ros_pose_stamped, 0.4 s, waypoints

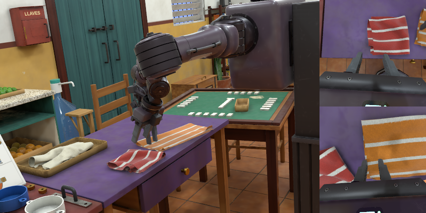R 524 70 836, 0 -6 -100, -15 -99 6, 26. L 392 288 940, 48 0 -88, -4 -100 -1, 49. Base. Camera -427 1213 1341, 60 -77 -24, -80 -59 -11
right_pose: {position: {x: 0.5243, y: 0.0704, z: 0.8364}, orientation: {x: 0.997, y: -0.073, z: 0.005, w: 0.031}}
right_gripper: {position: 0.0255}
left_pose: {position: {x: 0.3920, y: 0.2879, z: 0.9396}, orientation: {x: -0.968, y: 0.020, z: -0.248, w: 0.003}}
left_gripper: {position: 0.0490}
base: {forward: 0.0000, left: 0.0000, turn_left: 0.000}

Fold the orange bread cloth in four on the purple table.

right_pose: {position: {x: 0.5295, y: 0.0811, z: 0.8338}, orientation: {x: 0.995, y: -0.096, z: -0.001, w: 0.033}}
right_gripper: {position: 0.0285}
left_pose: {position: {x: 0.3916, y: 0.2942, z: 0.9403}, orientation: {x: -0.970, y: -0.006, z: -0.245, w: 0.003}}
base: {forward: 0.0005, left: 0.0001, turn_left: 0.000}
